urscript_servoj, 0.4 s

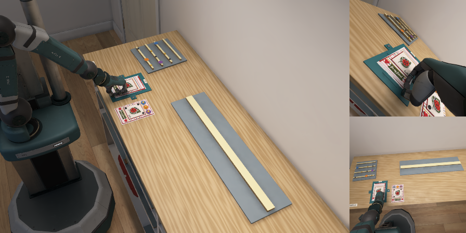R joints -96 4 139 0 0, 3 415 4, 0 0 -100, -10 99 0, 0, tips 18 38 107, 19 52 107, 6 43 74. Torso joints 471. Base. Camera 1126 165 1063, -62 29 -73, 43 90 0
servoj([-1.6711, 0.0652, 2.4241, 0.0015, 0.0003])
rq_move(255)
set_thumb([0.018, 0.038, 0.107])
set_index([0.019, 0.052, 0.107])
set_middle([0.006, 0.043, 0.074])
set_torso([0.471])
set_base([0.000, 0.000, 0.0000])

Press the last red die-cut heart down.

servoj([-1.6710, 0.0675, 2.4328, -0.0041, -0.0009])
set_thumb([0.018, 0.037, 0.107])
set_index([0.018, 0.059, 0.108])
set_middle([0.006, 0.044, 0.073])
set_base([0.000, 0.000, -0.0004])
